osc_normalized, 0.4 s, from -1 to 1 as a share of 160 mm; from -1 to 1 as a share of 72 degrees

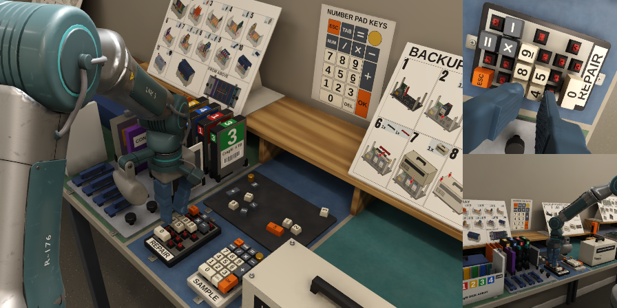R 413 294 53, -6 0 -100, -99 -9 6, 18. Base. Camera 72 -344 699, 52 64 -57, 78 -63 0

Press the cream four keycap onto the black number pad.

[0.050, 0.000, -0.045, 0.003, -0.028, -0.001, 0.59, 0.000, 0.000, 0.000]
